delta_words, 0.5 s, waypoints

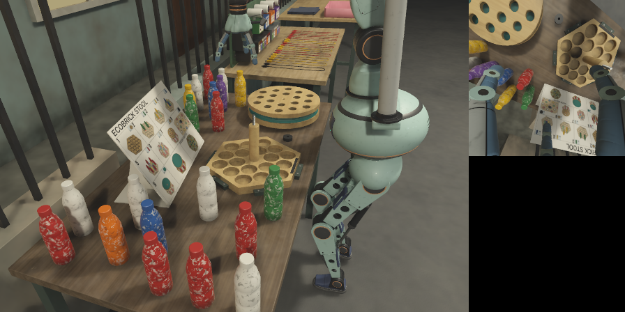R 5 373 1270, 0 100 0, -33 0 -94, 142, tips 0 -82 147, 71 41 147, -71 41 147. Base. Camera 724, -2 54 84, 100 4 0

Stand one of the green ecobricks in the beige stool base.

R right 3 up 3 near 1 tipaway 0 B510499501
